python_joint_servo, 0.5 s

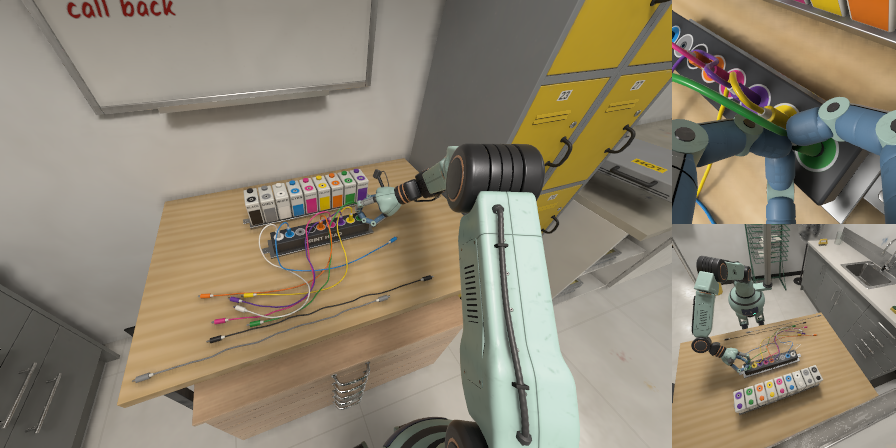R joints 26 47 79 65 66 27, 624 -86 82, 40 70 -60, 15 -69 -71, 2, tips 0 -4 132, 14 2 132, -8 2 131. Torso joints 291. Base. Camera 48 185 646, 68 -23 -70, -32 -95 0
arm.servo_j([0.448, 0.817, 1.371, 1.141, 1.147, 0.474])
arm.gripper.move(0.002)
arm.move_thumb(0.000, -0.004, 0.132)
arm.move_index(0.014, 0.002, 0.132)
arm.move_middle(-0.008, 0.002, 0.131)
torso.move(0.291)
base.move(0.000, 0.000, 0.000)

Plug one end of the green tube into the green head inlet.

arm.servo_j([0.450, 0.823, 1.363, 1.138, 1.146, 0.476])
arm.gripper.move(0.012)
arm.move_thumb(0.000, 0.015, 0.115)
arm.move_index(-0.012, -0.007, 0.109)
arm.move_middle(0.012, -0.008, 0.110)
base.move(0.000, 0.000, 0.001)
